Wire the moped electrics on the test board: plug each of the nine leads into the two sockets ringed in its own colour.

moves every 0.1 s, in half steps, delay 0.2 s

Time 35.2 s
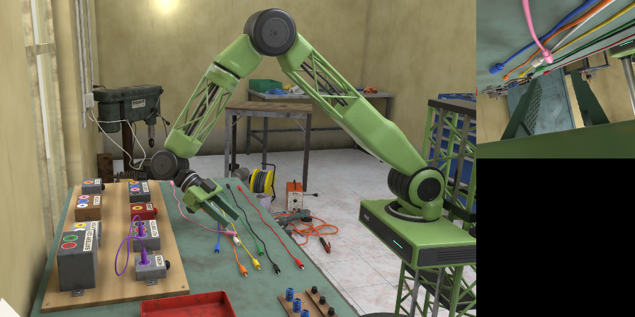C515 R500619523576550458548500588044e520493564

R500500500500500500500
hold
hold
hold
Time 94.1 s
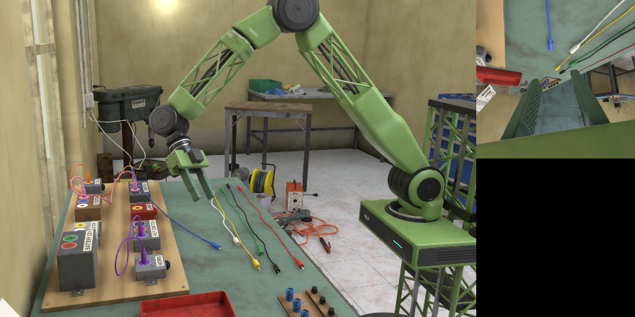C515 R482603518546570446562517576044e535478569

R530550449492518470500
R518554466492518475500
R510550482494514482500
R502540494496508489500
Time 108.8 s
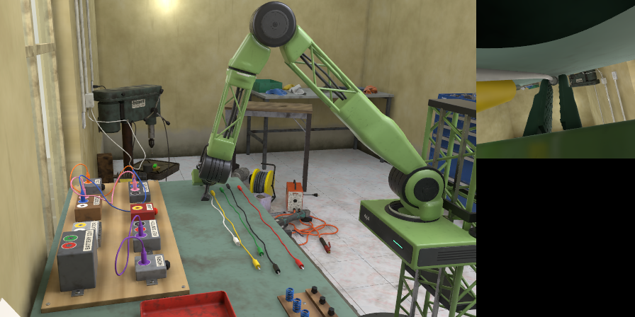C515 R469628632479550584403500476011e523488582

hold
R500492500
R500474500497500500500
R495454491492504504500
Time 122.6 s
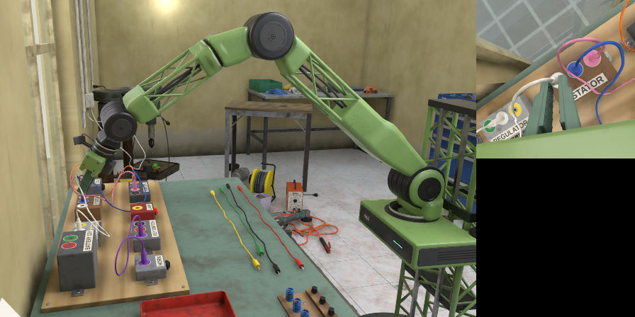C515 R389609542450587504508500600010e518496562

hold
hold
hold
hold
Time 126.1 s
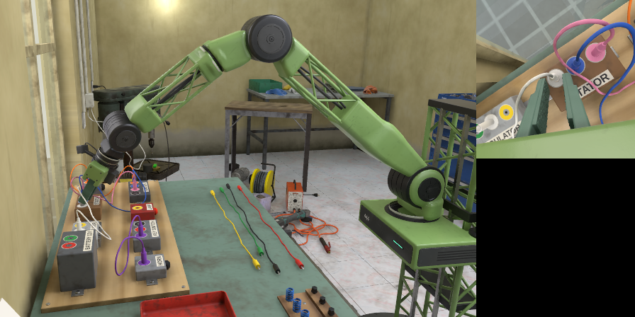C515 R391613542450586504508500600021e518497561

R568452478486512483500
R579464467481516479500
R586474460479518475500
R590480455478518474500
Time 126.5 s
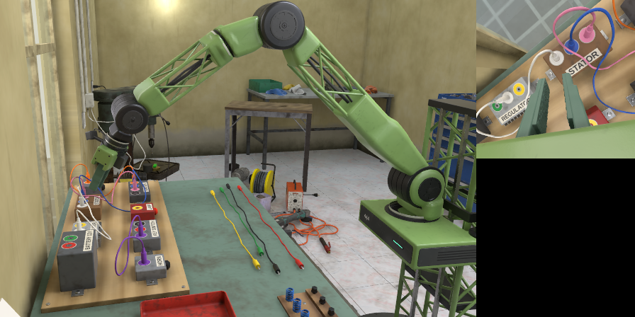C515 R401603539456590502514505599021e526487562

R590486455478518474500
R590488455479518472500
R590492455479518472500
R591494454478518474500
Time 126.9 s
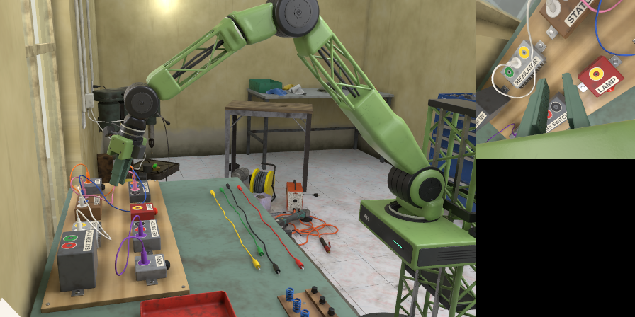C515 R420598530472596492529516594021e535480561

R591496454478520474500
R591498454479520472500
R589498452478518474500
R589500452478518474500
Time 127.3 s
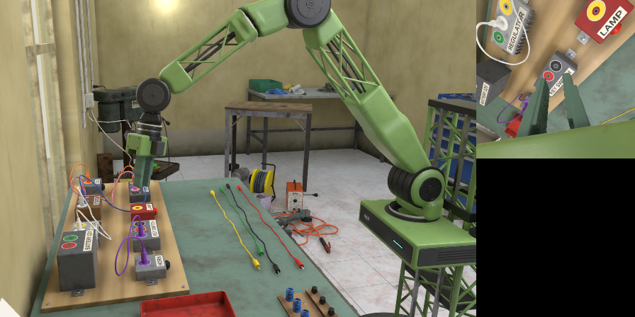C515 R440596521489597479546523586021e542474561

R588502454478518474500
R589504452478518474500
R589506452478518474500
R587508453479518472500
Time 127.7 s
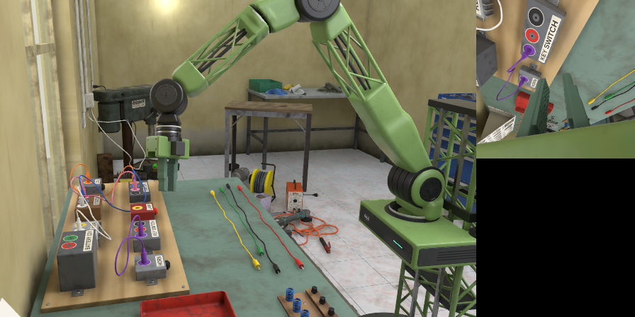C515 R459596511503594465561526575021e547470561

R587510453479518472523
R587512453478520474500
R587514453478520474500
R584518456478518474500
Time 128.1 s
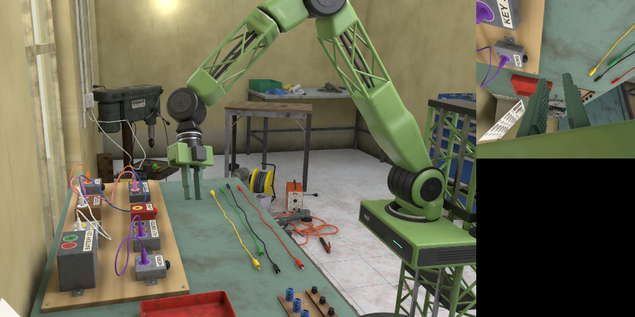C515 R477597501514585450576523561024e551467560

R583524454478518474500
R583526454478518474500
R578534456478518474500
R573544459478518474500
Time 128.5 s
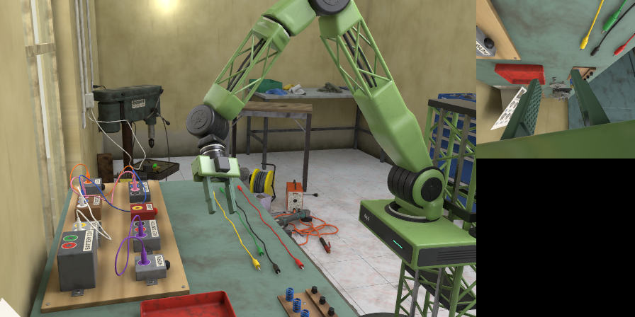C515 R496601491521573435587517546044e553467558

R559552466479518475500
R541558477484516479500
R523554488487510484500
R509544495492506491500
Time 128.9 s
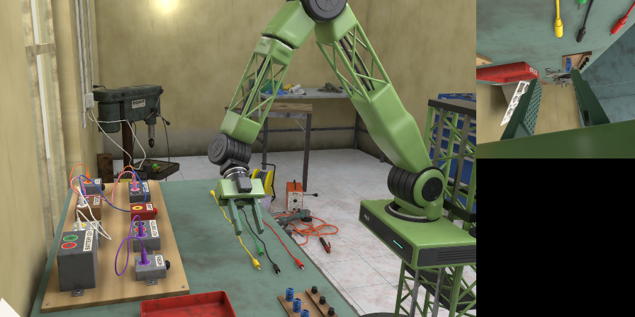C515 R511610482523557421595506532044e548472552

R501528498
R500512500498500499500
hold
hold
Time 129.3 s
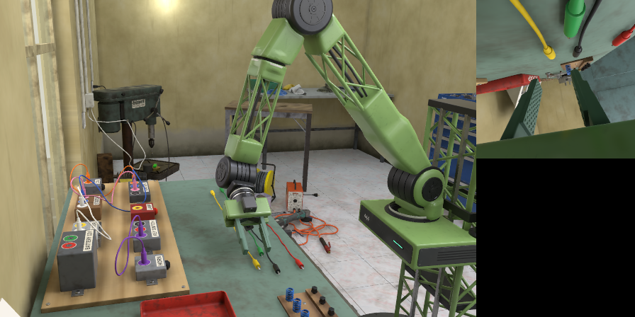C515 R514619481522550417597500526044e539479549

hold
R503520503500500500480
R504538501
R503542500
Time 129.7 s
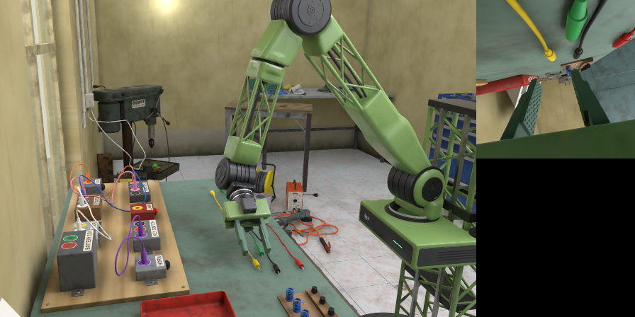C515 R514619481523550416596500526044e539480549

R502530501
R500518500
R498510499
R500504500
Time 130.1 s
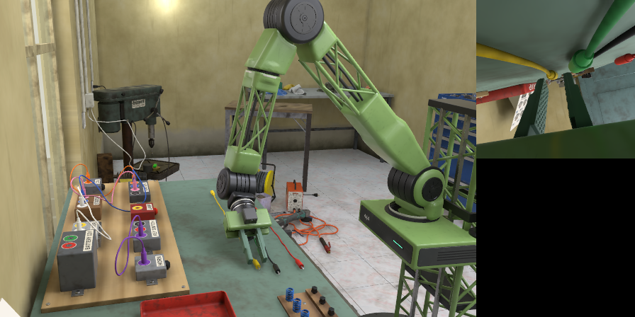C515 R515627481523550416596500526024e534485547

hold
R500504500502500501490
R500504500502500501490
R500504500500500500476
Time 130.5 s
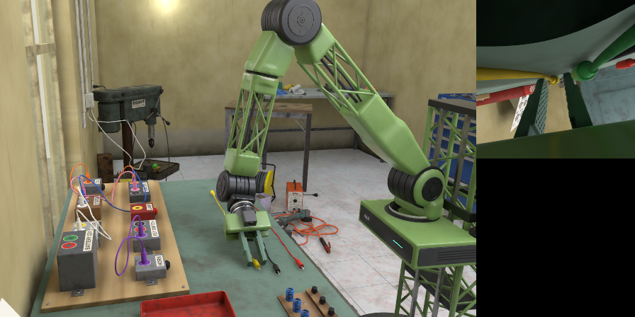C515 R514628481523550416596500526024e533486547

hold
R498502499502500501500
hold
R498492499
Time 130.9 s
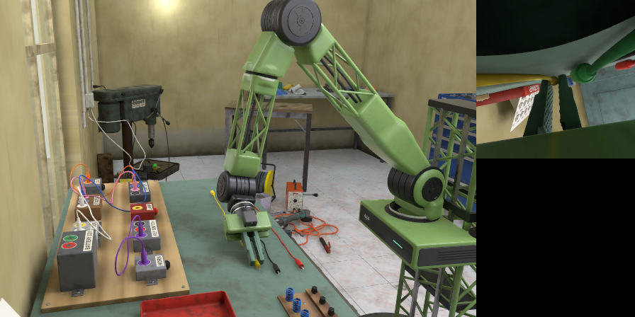C515 R515628481523550416596500526011e532486547

R498478499503498503500
R496460505508496506500
R488448511513492513500
R475440521517488517500
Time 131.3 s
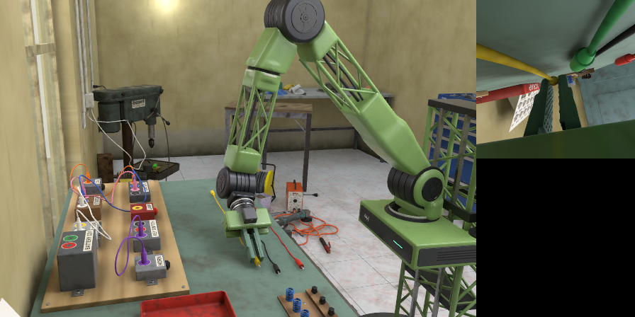C515 R514625481523552418596501527010e535484547

R460440532522484521500
R447448542525484523500
R440456546523484525500
R436462548523482525500
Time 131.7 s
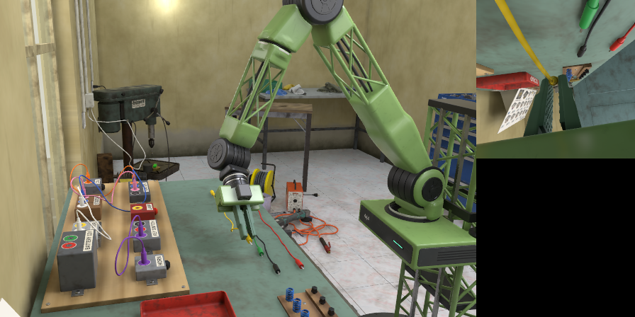C515 R508613487523565428592509537010e547472552

R434466551525482523500
R432470553526484525500
R432474553526484525500
R429476553523484525500
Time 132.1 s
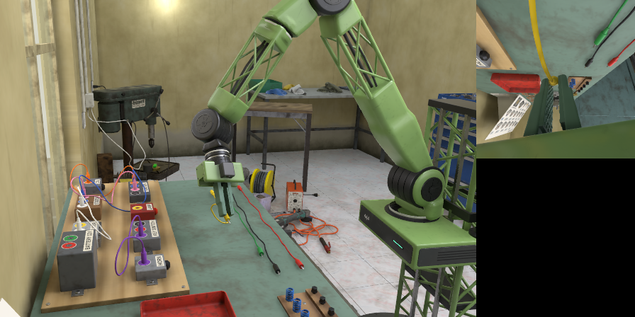C515 R494604497518580443584517551010e554466558

R429480553523482525500
R428484555526482525500
R428486555526484525500
R427488556523484525500
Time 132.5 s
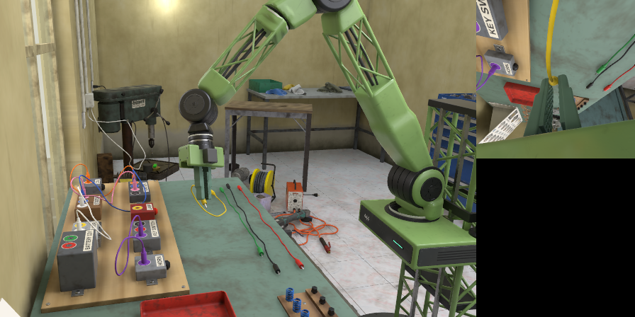C515 R479599509508591460573522565010e556464561

R427490556523484525500
R427492556526482525500
R425494555526482525500
R425498555526484525500
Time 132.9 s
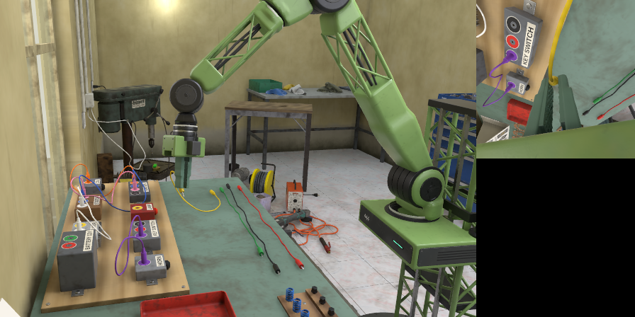C515 R463596521495597477560521577010e555465562

R426502558525484526500
R426506558523482525500
R426512558525482523500
R428524555526484525500
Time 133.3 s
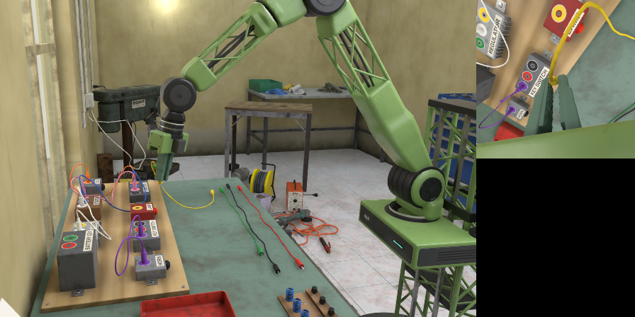C515 R446595533478597494546516587010e551467563

R432536550525484526500
R445546540522484524500
R469556524519486518500
R488554511516490516500
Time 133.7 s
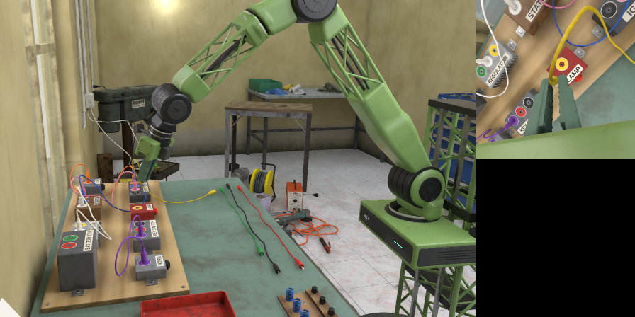C515 R431600544461592507532507594010e545471564

R497548503511494509500
R500536500505496504500
R503516500
hold
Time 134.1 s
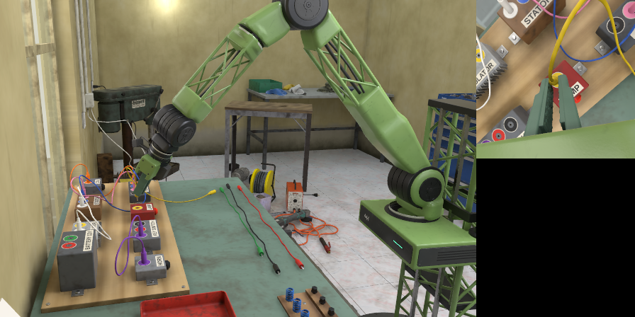C515 R428611547452587513526500597010e540476561

R500502500
R500502500
hold
hold
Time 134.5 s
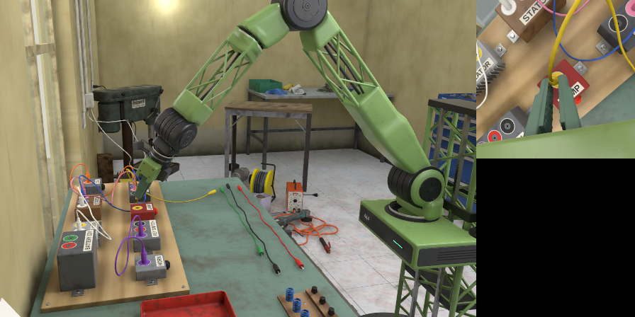C515 R428612546452587512525500597010e539476561

hold
R500502500502500501500
hold
R500500500
hold
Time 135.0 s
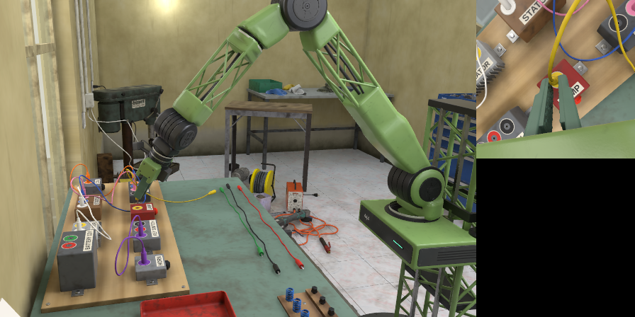C515 R428612547452587513525500597010e539477561

hold
R500504500
R498512499
R498516499
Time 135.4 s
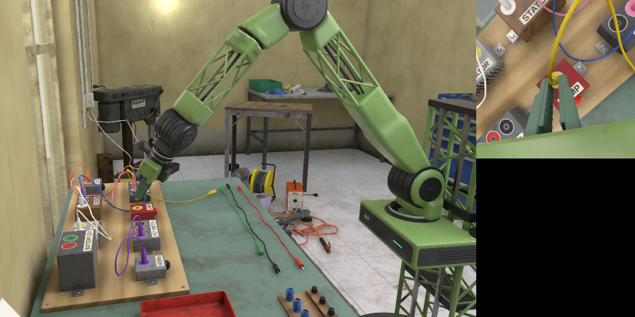C515 R428612547451586513525500597010e539477561

R498516499
R500514500
R500518500
R499520502
